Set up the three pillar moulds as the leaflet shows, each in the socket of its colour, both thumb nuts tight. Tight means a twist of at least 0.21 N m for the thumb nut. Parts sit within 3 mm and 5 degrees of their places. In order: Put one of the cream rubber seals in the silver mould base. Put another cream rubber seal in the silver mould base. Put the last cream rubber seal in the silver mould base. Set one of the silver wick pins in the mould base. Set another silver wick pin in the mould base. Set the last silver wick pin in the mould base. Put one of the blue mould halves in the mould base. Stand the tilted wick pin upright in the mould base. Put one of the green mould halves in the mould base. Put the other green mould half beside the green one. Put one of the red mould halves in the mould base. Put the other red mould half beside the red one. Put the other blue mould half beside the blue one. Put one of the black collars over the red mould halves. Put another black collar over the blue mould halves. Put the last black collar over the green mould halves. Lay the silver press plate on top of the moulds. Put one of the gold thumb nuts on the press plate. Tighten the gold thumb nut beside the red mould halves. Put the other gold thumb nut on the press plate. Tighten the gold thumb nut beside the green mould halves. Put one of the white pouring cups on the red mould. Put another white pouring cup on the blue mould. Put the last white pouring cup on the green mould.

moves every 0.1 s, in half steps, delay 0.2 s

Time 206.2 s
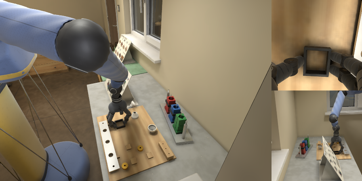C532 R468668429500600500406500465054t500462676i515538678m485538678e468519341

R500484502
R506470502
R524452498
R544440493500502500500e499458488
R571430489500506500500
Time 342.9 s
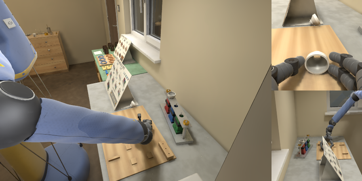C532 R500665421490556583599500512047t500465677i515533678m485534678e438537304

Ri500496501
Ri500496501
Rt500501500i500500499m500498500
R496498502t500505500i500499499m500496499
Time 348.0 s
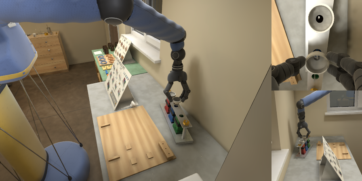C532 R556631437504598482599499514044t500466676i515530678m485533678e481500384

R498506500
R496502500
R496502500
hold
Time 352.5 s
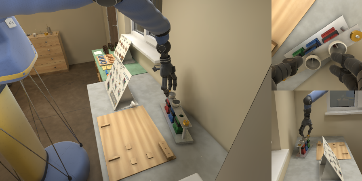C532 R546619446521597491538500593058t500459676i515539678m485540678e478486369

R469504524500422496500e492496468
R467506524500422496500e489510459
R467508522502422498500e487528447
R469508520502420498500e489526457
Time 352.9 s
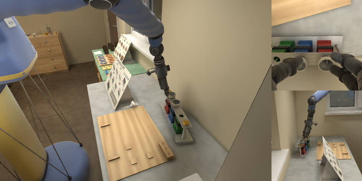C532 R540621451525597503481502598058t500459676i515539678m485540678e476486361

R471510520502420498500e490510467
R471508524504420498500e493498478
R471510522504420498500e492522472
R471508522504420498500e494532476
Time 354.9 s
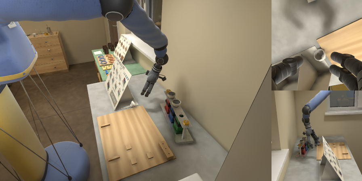C532 R510638476462592507499507400058t500459676i515539678m485540678e482499396

R469532522498436502500e494520619
R471536514498450502500e488516597
R472540506498468500500e492528563
R476538500498482500500e494540532
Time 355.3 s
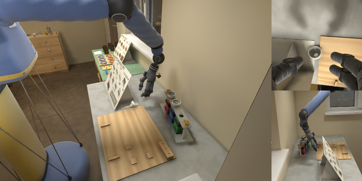C532 R505644480460591491540508409058t500459676i515539678m485540678e481502418

R482534495e495542510
R484528495e498542502
R492508501500500498500e498522500
hold
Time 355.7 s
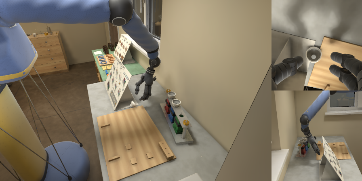C532 R501653480461591485551508414058t500459676i515539678m485540678e480508420

hold
R498496500500500500500
hold
hold
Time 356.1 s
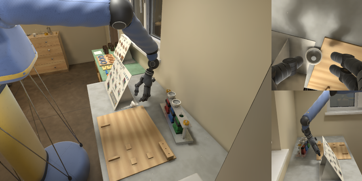C532 R500653480461591485551508414058t500459676i515539678m485540678e480509420

hold
hold
R490502501
R484510499
R476516498500502500500
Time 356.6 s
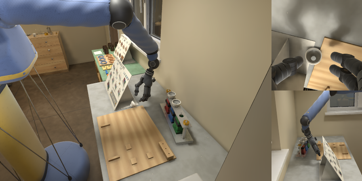C532 R500653480461591485551508414058t500459676i515539678m485540678e480509419

R472520498
R470522498500502500500
R472524498
R478524497
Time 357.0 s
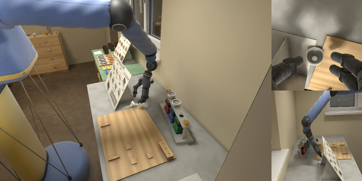C532 R496658479461591486550508414058t500459676i515539678m485540678e480512417

R480524497
R484520499
R488516499
R492510499
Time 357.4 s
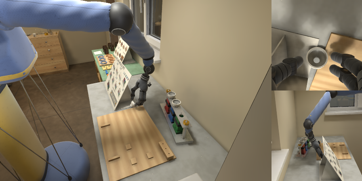C532 R492663479461591486550508414058t500459676i515539678m485540678e480516416

R492506499
R494502500
hold
Rt500504500i500496500m500496500
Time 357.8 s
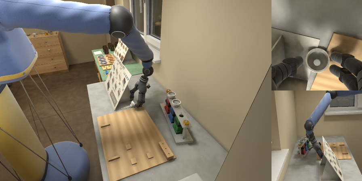C532 R490666478461591486550508414058t500459676i515539678m485540678e480517416

Rt500505500m500495500
Rt500505500i500495500m500495500
Rt500505500i500495500m500495500
Rt500505500m500495500
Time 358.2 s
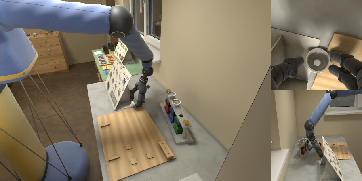C532 R490666478461591486550508414050t500464676i515536678m485535678e480517416

Rt500499500i500501500m500495500
Rt500499500m500495500
Rm500499500
Rt500505499i500497500
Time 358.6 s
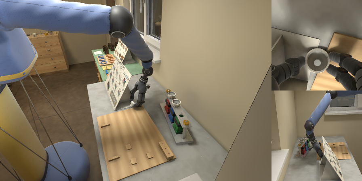C532 R490666478461591486550508414047t500464677i515535678m485530678e480517416

Rt500507498i500495499m500499499
Rm500498499
R498496500t500505499m500497499
R500492502
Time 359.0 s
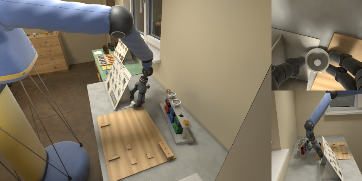C532 R490666478461591486550508414044t500466676i515535678m485530678e480517416

R502486502
R508478501
R516470501
R526462500
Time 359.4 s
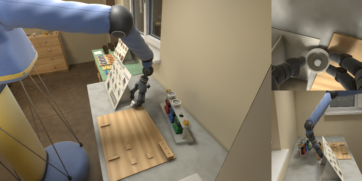C532 R491664478461591486550508414044t500466676i515535678m485530678e480516416

R534458498498502500500
R542454493500504498500
R545450487502508496500
R548442473503516490500
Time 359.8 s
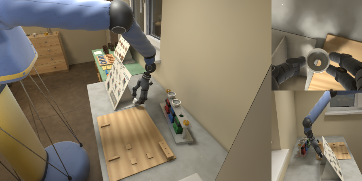C532 R497657478461591486549508413044t500466676i515535678m485530678e481511416

R548440461505524484500
R549436447509534477500e506450377
R548434441508542473500
R552434434508546469500
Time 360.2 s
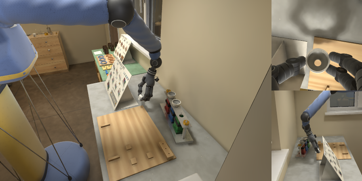C532 R508646472468594494538507408044t500466676i515535678m485530678e482501398

R552436435506548468500
R554438432502550466500
R554440432500548466500
R556440432496548464500
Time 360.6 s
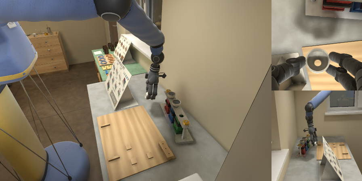C532 R520633458489599506506506400044t500466676i515535678m485530678e479493369

R556442432494550464500e482474445
R556446434490550465500e488472469
R558452432486552465500
R562462432480552467500
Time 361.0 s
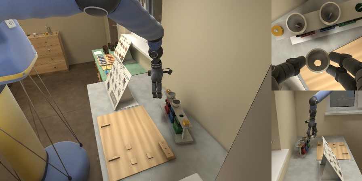C532 R533621444516599502472506404044t500466676i515535678m485530678e474487355

R564478430478554467500
R564498432474554468500
R560514434472552472500e528528594
R551526447475544478500e527526604
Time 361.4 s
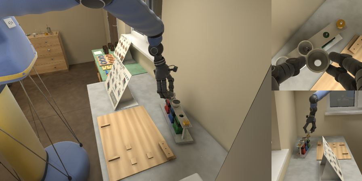C532 R549615426536590477435506424044t500466676i515535678m485530678e476486361

R539532459479534481500e522532597
R522528474485520489500e515530569
R507524488492510495500
R500512494494504496500
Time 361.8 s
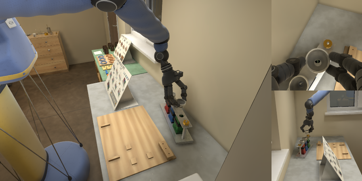C532 R558622417537582456419506442044t500466676i515535678m485530678e480490377

hold
hold
hold
hold
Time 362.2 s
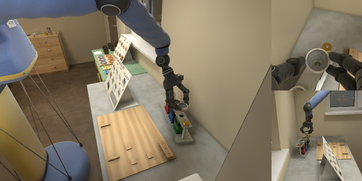C532 R559624416538580453418506443044t500466676i515535678m485530678e481492380

hold
R498502502
R498506502
R498510500500500498500
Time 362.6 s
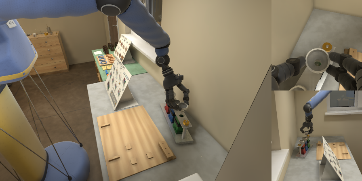C532 R559624416538580453418505443044t500466676i515535678m485530678e481492380

R496512500
R496514500
R498514502
R498514502
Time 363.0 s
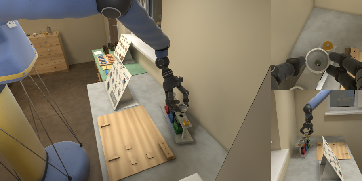C532 R559627416538580453418506443044t500466676i515535678m485530678e481494381

R496516502
R496516500
R496516500
R496512502
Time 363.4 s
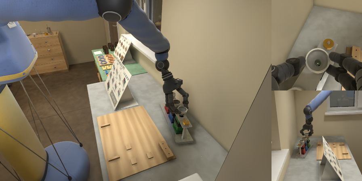C532 R559631416538580453418506443044t500466676i515535678m485530678e481497382

R496508502
R498502500
R498500500
hold
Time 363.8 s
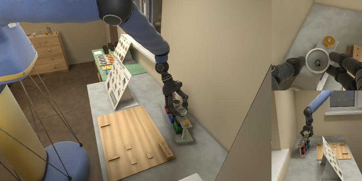C532 R559634416538580453418506443043t500467676i515535678m485529678e481499383

hold
hold
R498498500502500498500
R498498500504500498500
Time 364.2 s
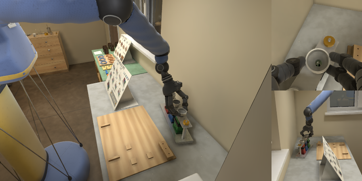C532 R559634416538580453418506443043t500467676i515535678m485529678e481499383

R498498500504500500500
hold
R498498502502500500500
R498500502
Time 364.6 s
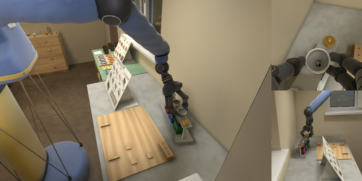C532 R559634416539580455418508443043t500467676i515535678m485529677e481499381

hold
hold
hold
R498496500
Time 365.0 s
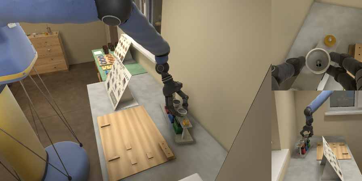C532 R559635416539581455418508443043t500467676i515535678m485528677e481499381

R498492500502500498500
R496490500502500494500
R496488500501500492500
R496490502503500490500
R496490502503500490500
R496494500501500492500
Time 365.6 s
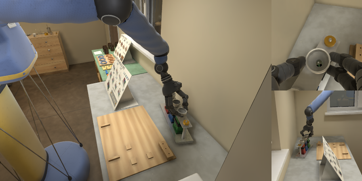C532 R559633416542580456418512443043t500467676i515535678m485528677e480498378

hold
hold
hold
R496498502
